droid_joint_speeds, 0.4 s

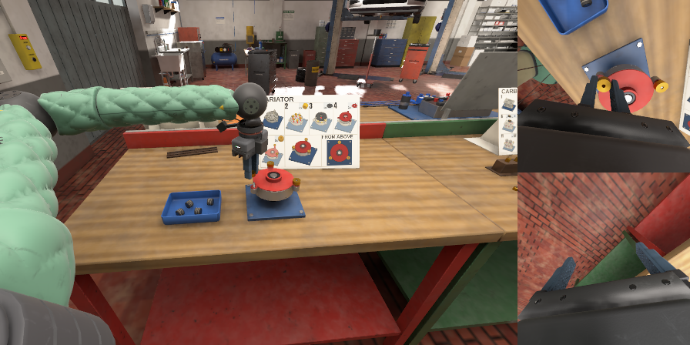R joints 114 78 -99 107 -81 102 -151, 660 -560 223, 0 0 -100, 0 100 0, 110. L joints 109 70 -102 123 -82 91 141, 621 359 137, 0 1 -100, 100 -4 0, 23. Torso joints 622. Head 31 32. Camera 137 44 502, 72 43 -54, 51 -86 0

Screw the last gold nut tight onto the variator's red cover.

[0.00, 0.00, 0.00, 0.00, 0.00, 0.00, 0.00, 0.00, -0.02, -0.03, -0.01, 0.05, -0.03, -0.02, 0.46, 1.00, 0.000, 0.00, 0.00]
